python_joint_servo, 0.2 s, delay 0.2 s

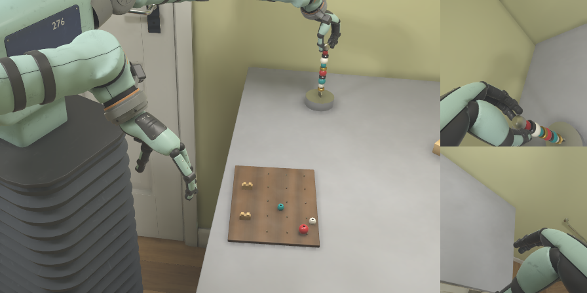R joints 100 66 -79 118 -135 90 -129, 483 -145 308, 0 0 -100, 100 0 0, 81, tips 13 -10 103, 18 89 104, 3 90 105. L joints 10 76 3 90 75 -110 110, 404 642 183, 0 0 -100, -25 -97 0, 23, tips 13 -22 105, 20 -57 106, 6 -57 105. Torso joints 318. Base. Camera 923 -671 875, -44 67 -60, 84 55 0
right.servo_j([1.749, 1.158, -1.387, 2.053, -2.361, 1.567, -2.250])
right.gripper.move(0.081)
right.move_thumb(0.013, -0.010, 0.103)
right.move_index(0.018, 0.089, 0.104)
right.move_middle(0.003, 0.090, 0.105)
left.servo_j([0.173, 1.331, 0.059, 1.565, 1.317, -1.911, 1.914])
left.gripper.move(0.023)
left.move_thumb(0.013, -0.022, 0.105)
left.move_index(0.020, -0.057, 0.106)
left.move_middle(0.006, -0.057, 0.105)
torso.move(0.318)
base.move(0.000, 0.000, 0.000)

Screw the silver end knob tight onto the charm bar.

right.servo_j([1.750, 1.161, -1.386, 2.058, -2.361, 1.569, -2.247])
left.servo_j([0.488, 1.272, -0.184, 1.362, 1.583, -2.472, 2.703])
left.gripper.move(0.022)
left.move_index(0.020, -0.056, 0.105)
